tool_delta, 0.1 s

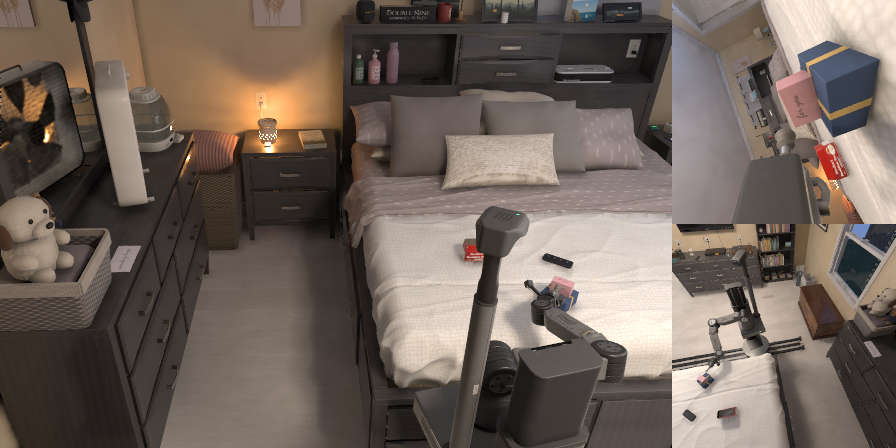R 830 1294 1698, 57 9 82, -18 98 2, 40. Base. Camera 1406, 0 52 86, 100 -1 0

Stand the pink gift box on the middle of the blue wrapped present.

R495469476 B500500500
